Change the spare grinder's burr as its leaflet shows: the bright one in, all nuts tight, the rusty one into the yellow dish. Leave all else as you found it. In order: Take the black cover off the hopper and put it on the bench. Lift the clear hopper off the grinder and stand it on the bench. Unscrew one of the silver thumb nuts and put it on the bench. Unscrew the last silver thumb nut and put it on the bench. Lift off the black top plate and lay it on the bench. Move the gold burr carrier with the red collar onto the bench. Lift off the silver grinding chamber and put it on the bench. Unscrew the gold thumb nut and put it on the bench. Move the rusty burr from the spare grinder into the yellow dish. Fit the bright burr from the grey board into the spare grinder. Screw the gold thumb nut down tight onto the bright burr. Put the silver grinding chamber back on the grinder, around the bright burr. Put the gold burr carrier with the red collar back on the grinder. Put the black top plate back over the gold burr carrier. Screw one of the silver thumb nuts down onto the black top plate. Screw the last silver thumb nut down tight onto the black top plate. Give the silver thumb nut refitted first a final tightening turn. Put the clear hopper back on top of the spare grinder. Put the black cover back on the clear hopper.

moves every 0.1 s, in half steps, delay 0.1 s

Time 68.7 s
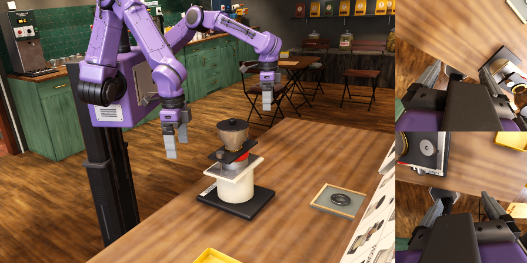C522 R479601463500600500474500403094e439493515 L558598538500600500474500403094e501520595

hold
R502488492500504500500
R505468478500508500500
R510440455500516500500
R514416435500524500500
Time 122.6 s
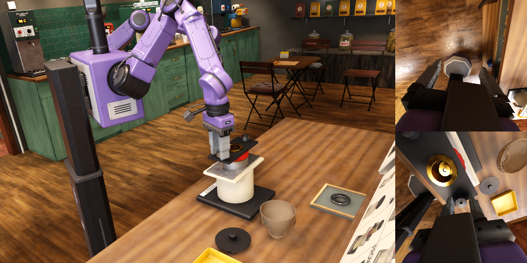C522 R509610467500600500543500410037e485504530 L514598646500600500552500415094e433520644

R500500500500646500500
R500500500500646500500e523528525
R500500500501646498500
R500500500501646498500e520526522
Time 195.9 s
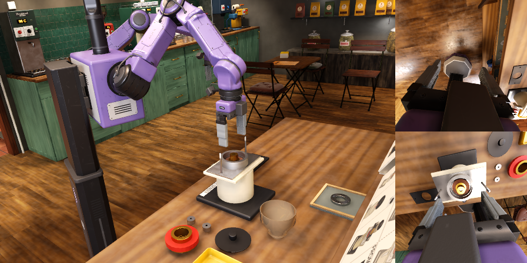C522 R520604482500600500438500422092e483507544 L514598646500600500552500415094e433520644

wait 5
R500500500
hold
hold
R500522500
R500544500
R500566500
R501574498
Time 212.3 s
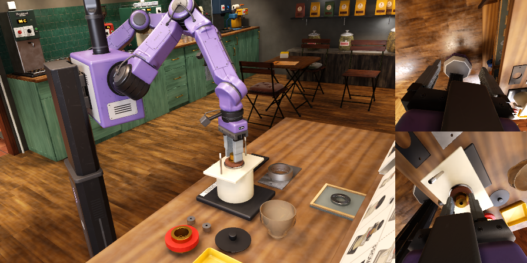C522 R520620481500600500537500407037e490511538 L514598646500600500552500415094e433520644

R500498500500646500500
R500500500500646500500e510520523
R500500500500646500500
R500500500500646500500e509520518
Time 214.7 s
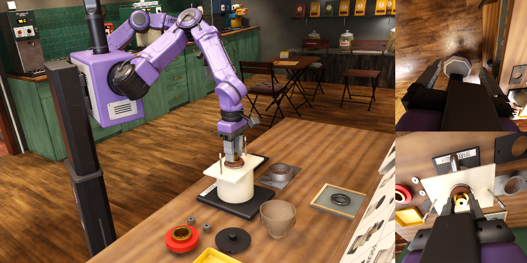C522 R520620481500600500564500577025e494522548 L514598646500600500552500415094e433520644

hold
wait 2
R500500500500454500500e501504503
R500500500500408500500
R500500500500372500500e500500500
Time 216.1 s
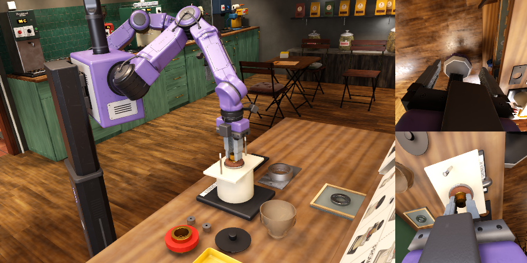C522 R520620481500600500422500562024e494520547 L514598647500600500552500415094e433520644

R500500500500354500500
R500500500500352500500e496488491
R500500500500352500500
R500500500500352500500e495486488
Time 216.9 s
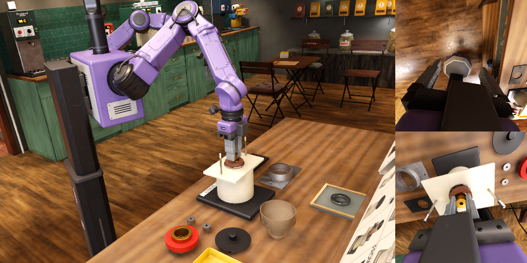C522 R520620481500600500442500418023e492515543 L514598646500600500552500415094e433520644

R500500500500352500500
R500500500500354500500e489480478
R500500500500354500500
R500500500500354500500e487478473
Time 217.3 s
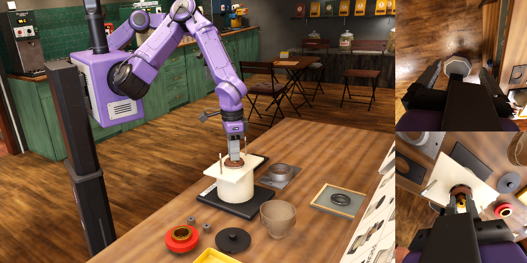C522 R520620481500600500520500402023e490512539 L514598646500600500552500415094e433520644

R500500500500352500500
R500500500500352500500e485476468
R500500500500352500500
R500500500500354500500e482476461
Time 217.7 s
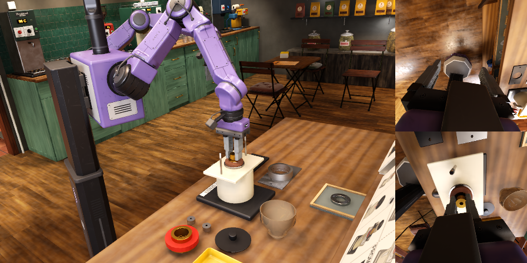C522 R520620482500600500585500447023e488508534 L514598646500600500552500415094e433520644

R500500500500362500500
R500500500500398500500
R500500500500450500514
R500500500500522500500e506506510
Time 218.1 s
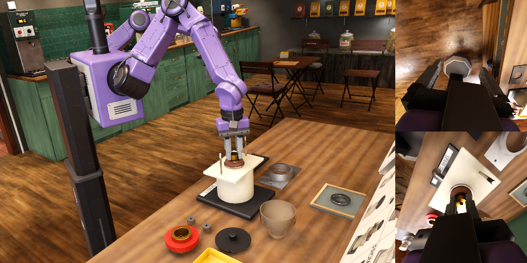C522 R520620482500600500598500520023e485504528 L514598646500600500552500415094e433520644

R500500500500582500500
R500498500500622500500e519524542
R500498500500640500500
R500500500500644500500e519528542
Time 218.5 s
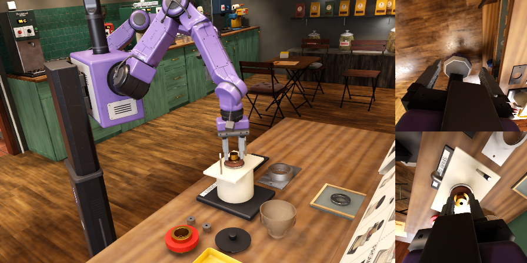C522 R520620481500600500600500493037e486506531 L514598646500600500552500415094e433520644

R500500500500646500500
R500500500500646500500e517528536
R500500500500646500500
R500500500500646500500e514526530
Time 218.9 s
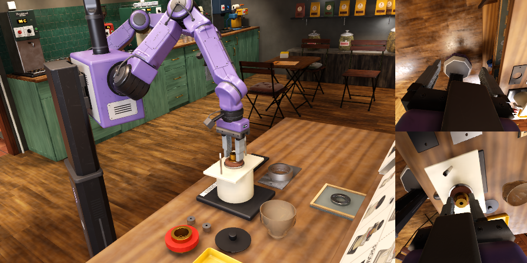C522 R520620481500600500564500423037e489510537 L514598646500600500552500415094e433520644

R500500500500646500500
R500500500501646498500e510522523
R500500500501646498500
R500500500500648500500e509520521
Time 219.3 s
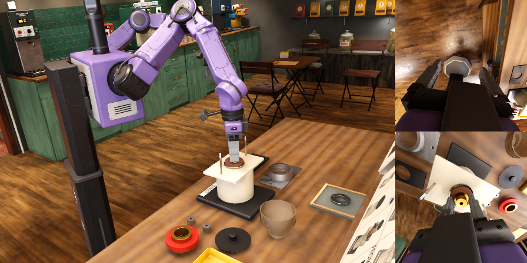C522 R520620481500600500488500401037e491514541 L514598646500600500552500415094e433520644

R500500500500648500500
R500500500500646500500e509518518
R500500500500646500500
R498500499500646500500e506516514
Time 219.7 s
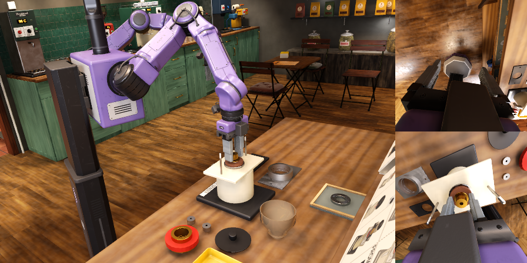C522 R520620481500600500419500441037e492517544 L514598646500600500552500415094e433520644

R500500500500646500500
R499500502500646500500e505514512
R500498500500646500500
R500498500500648500500e504512509
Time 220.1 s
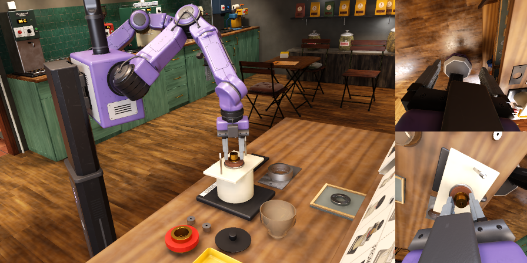C522 R520620481500600500402500518037e493519546 L514598646500600500552500415094e433520644

R500500500500648500500
R500500500500646500500e503512511
R500500500500646500500
R500500500500646500500e504510509
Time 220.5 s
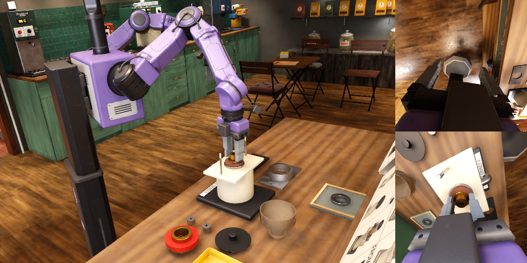C522 R520620481500600500446500584037e494520547 L514598646500600500552500415094e433520644

R497500501500646500500
R498500499500646500500e503508508
R500500500500640500500
R500500500500602500500
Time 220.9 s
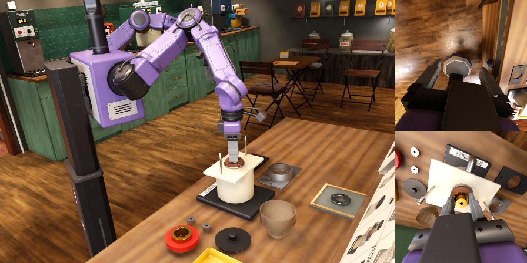C522 R520620481500600500523500597037e494522548 L514598646500600500552500415094e433520644

R500500500500558500500
hold
R500500500500506500463
hold
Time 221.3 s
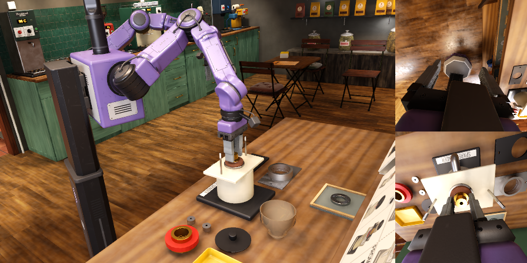C522 R520620481500600501563500578037e494522549 L514598646500600500552500415094e433520644

hold
hold
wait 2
R500498500500456500500e500502504
R500498500498410499500
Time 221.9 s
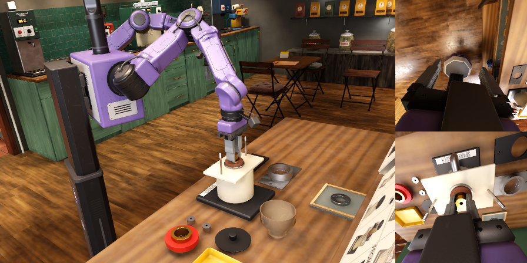C522 R520620481500600501563500577024e494522548 L514598646500600500552500415094e433520644

R500498500500374500500e499498502
R500498500500360500500
R500498500500356500500e497494496
R498498499500354500500
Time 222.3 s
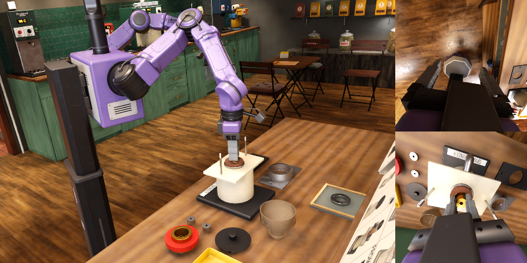C522 R520620481500600500512500599023e494522548 L514598646500600500552500415094e433520644

R498498499500354500500e497492496
R498498499501352498500
R498498499501352498500e497492496
R500498500501354498500
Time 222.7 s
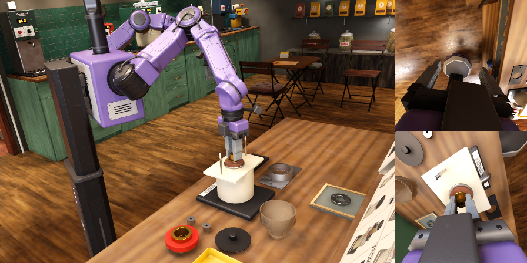C522 R520620482500600500436500577023e494520547 L514598646500600500552500415094e433520644

R500498500501354498500e495492493
R500498500501354498500
R500498500501352498500e495488488
R500498500500352500500
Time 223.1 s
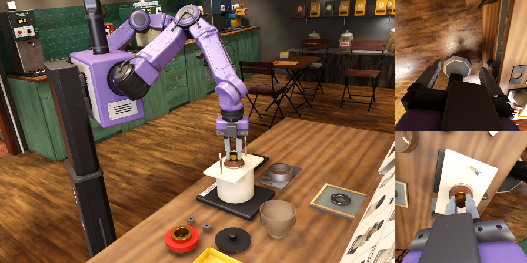C522 R520620482500600500400500507023e493519546 L514598646500600500552500415094e433520644

R500498500500354500500e494484486
R500498500500354500500e495484484
R500498500500354500500
R500498500500352500500e492482480
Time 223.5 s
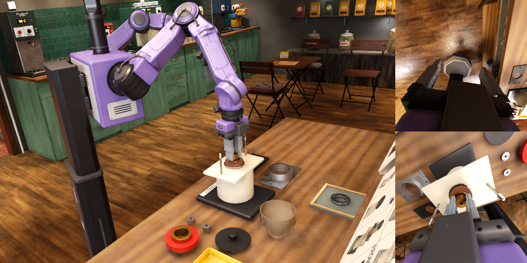C522 R520620482500600500427500432023e492516544 L514598646500600500552500415094e433520644

R500498500500352500500e492482480
R500498500502352501500
R500498500500354500500e491482477
R500498500500354500500
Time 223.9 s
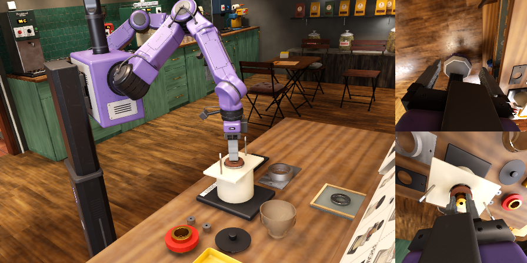C522 R520620481500600500500500400023e491513541 L514598646500600500552500415094e433520644

R500498500500354500500e489480474
R500498500500354500500
R500498500500352500500e485478468
R500498500500352500500
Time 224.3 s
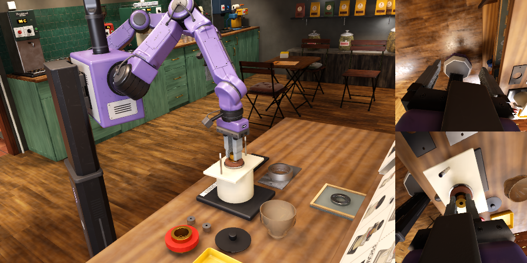C522 R520620481500600500572500431023e489510537 L514598646500600500552500415094e433520644

R500498500500354500500
R500498500500362500500e482476461
R500500500500398500500
R499500502500450500514
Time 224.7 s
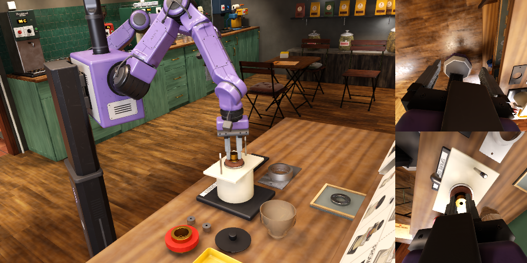C522 R520620481500600500600500504023e486506530 L514598646500600500552500415094e433520644

R499500502500522500500
R500500500500582500500e512516529
R500498500500622500500
R500498500500640500500
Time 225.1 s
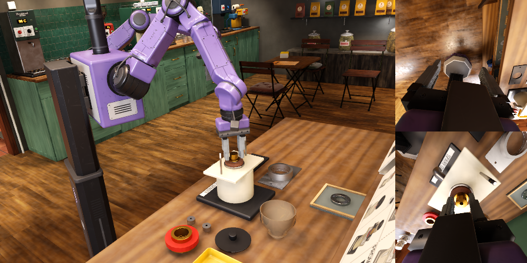C522 R520620481500600500599500510037e486505530 L514598646500600500552500415094e433520644

R500498500500644500500e518528539
R500500500500646500500
R500500500502646501500e517528536
R500500500502646501500
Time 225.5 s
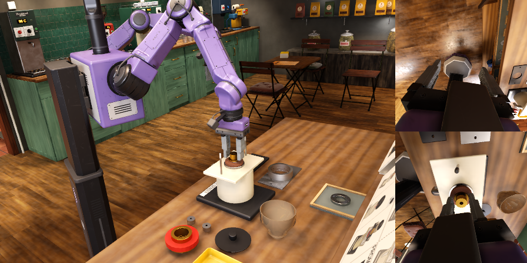C522 R520619481500600500578500437037e489509537 L514598646500600500552500415094e433520644

R500500500500646500500e513524527
R500500500500646500500
R500500500500646500500e510522523
R500500500500646500500
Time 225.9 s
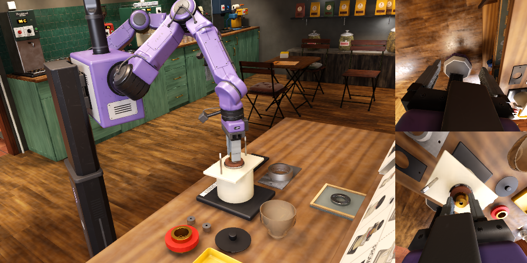C522 R520619481500600500508500400037e491513541 L514598646500600500552500415094e433520644

R500500500500646500500e509522521
R500500500500648500500
R498500499500648500500e508518515
R500500500500648500500
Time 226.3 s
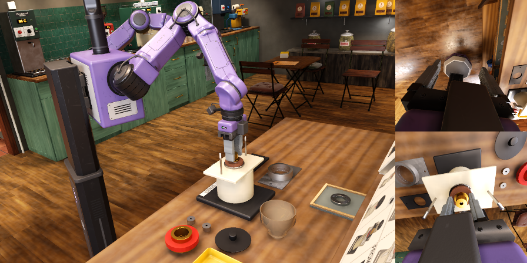C522 R520620481500600500433500426037e492516544 L514598646500600500552500415094e433520644

R500500500500646500500e505514512
R499500502501646498500e505514512
R500500500501646498500
R500500500500646500500e504512509
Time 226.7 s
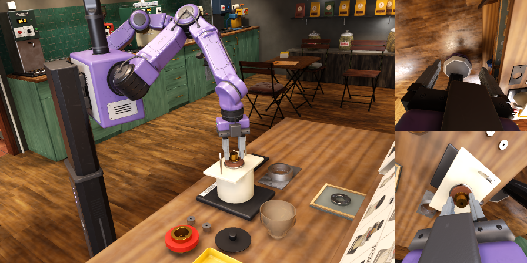C522 R520620481500600500400500498037e493519546 L514598646500600500552500415094e433520644

R500500500500646500500
R500498500500646500500e504512509
R500498500500646500500
R498500499500646500500e504510509
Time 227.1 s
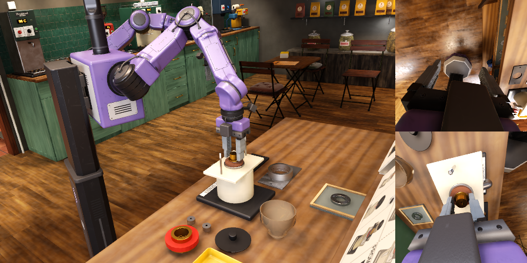C522 R520620481500600500430500571037e494520548 L514598646500600500552500415094e433520644

R497500501500646500500
R499500502500648500500e503510508
R500500500500648500500
R500500500500640500500e503510506
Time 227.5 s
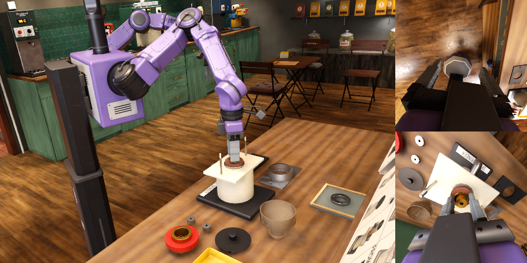C522 R520620481500600500504500600037e494521549 L514598646500600500552500415094e433520644

R500500500500602500500
hold
hold
R500500500500506500463
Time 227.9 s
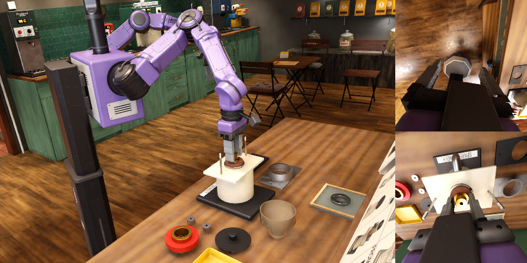C522 R520620481500600500562500579037e495523549 L514598646500600500552500415094e433520644

hold
hold
hold
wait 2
R500500500500454500500
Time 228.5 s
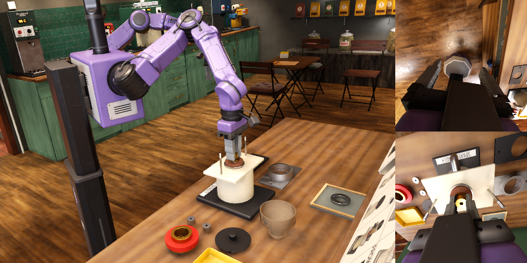C522 R520620482500600500564500577024e495523549 L514598646500600500552500415094e433520644

R500498500500410500500e498496499
R500498500500372500500
R500498500500358500500e497496496
R500498500500354500500
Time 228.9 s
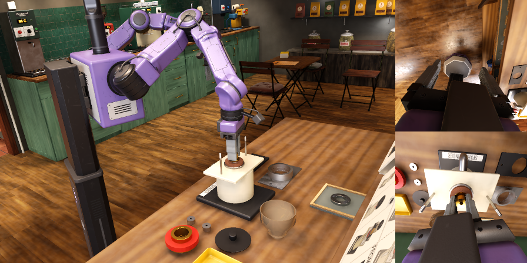C522 R520620481500600500531500595023e494522549 L514598646500600500552500415094e433520644

R500498500500352500500e497494496
R500498500500352500500
R500498500500352500500e498494495
R500498500500352500500
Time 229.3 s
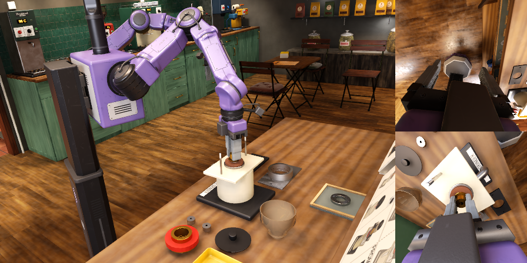C522 R520620482500600500452500588023e494521548 L514598646500600500552500415094e433520644

R500498500500352500500e497492494
R500498500500352500500
R500498500500352500500e496490491
R500498500500352500500e496490491
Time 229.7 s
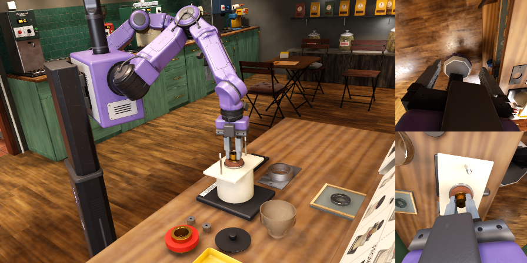C522 R520620482500600500403500525023e493519547 L514598646500600500552500415094e433520644

R500498500500352500500
R500498500500352500500e495488488
R500498500500352500500
R500498500500352500500e494486486
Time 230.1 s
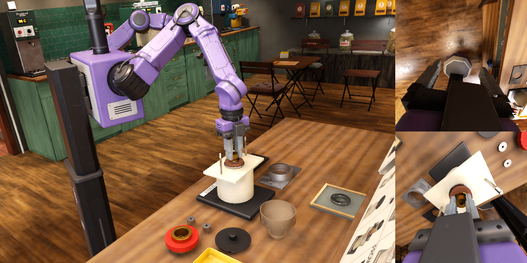C522 R520619482500600500416500446023e492517545 L514598646500600500552500415094e433520644

R500498500500352500500
R500498500500352500500e493484483
R500498500500352500500
R500500500500352500500e492482480
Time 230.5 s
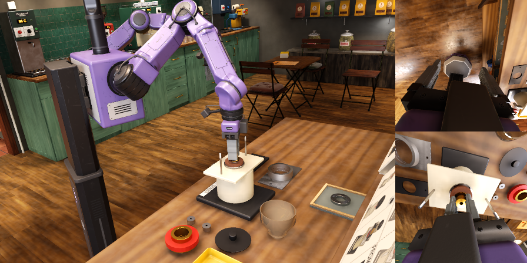C522 R520619481500600500482500402023e491514542 L514598646500600500552500415094e433520644

R500500500500360500500
R500496500500398500500
R500494500
R500494500
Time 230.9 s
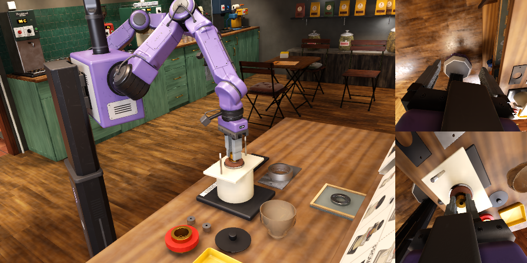C522 R520619481500600500555500416023e490511539 L514598646500600500552500415094e433520644

hold
R499498502500498500500
hold
hold
R498498499
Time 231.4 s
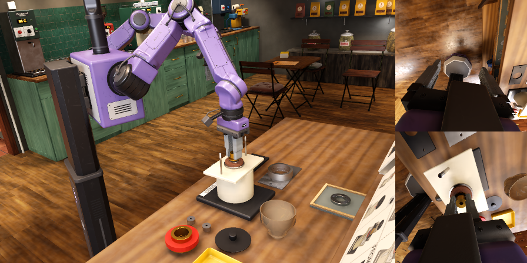C522 R520619482500600500563500422023e489511539 L514598646500600500552500415094e433520644

hold
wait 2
R500484500
R500470500e488494514
R500462500
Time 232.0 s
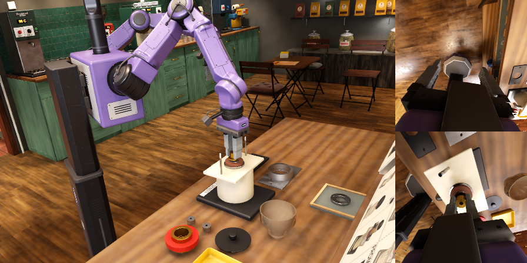C522 R520618481500600500563500422023e489510539 L514598646500600500552500415094e433520644

R499464502
R499476502
hold
hold
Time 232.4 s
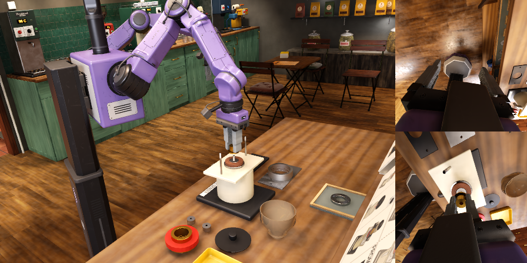C522 R520613482500600500563500422023e486509541 L514598646500600500552500415094e433520644

hold
R489486494500508500500
R476472485500518500500
R457452475500530500500
